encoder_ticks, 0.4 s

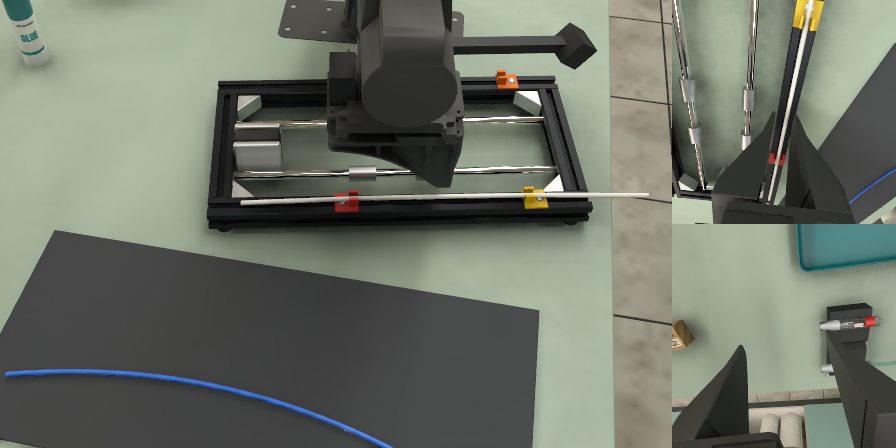R joints 1 29 71 85 91 1, 398 -296 976, -6 -2 -100, -1 100 -2, 75. L joints -8 2 115 63 91 -91, 325 382 926, -2 1 -100, 99 12 -1, 17. Camera 794 349 1429, -62 -7 -78, -12 99 1
2061,2373,2850,3010,3086,2058,75,1961,2075,3357,2769,3081,1013,17

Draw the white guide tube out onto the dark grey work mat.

2061,2373,2850,3010,3086,2058,75,1958,2081,3363,2750,3080,1018,17
